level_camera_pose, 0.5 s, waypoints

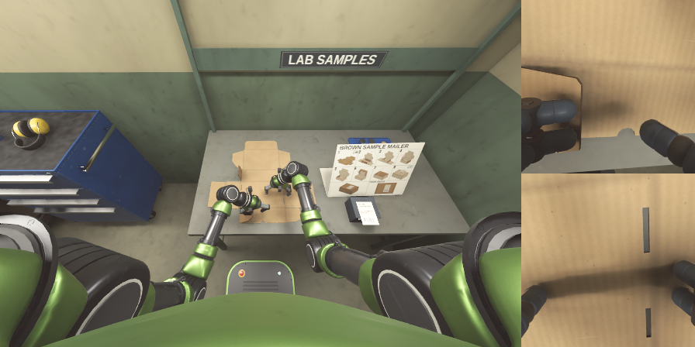R 92 869 419, 0 100 1, 100 0 0, 101, tips 0 -59 145, 12 60 146, -12 59 146. L -21 843 300, 18 98 1, 98 -18 1, 44, tips 0 31 129, 12 -30 131, -12 -30 130. Base. Head 0 58. Camera 887, 0 85 53, 100 0 0
R523717355500600501600500500101t500500500i500500500m500500500 L495711325518598501598482501044t500500500i500500500m500500500 B500500500 E500500

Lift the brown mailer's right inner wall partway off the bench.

R523719354500600500600500500099i500498501m500498501 L495697325518598500598482501044m500500501
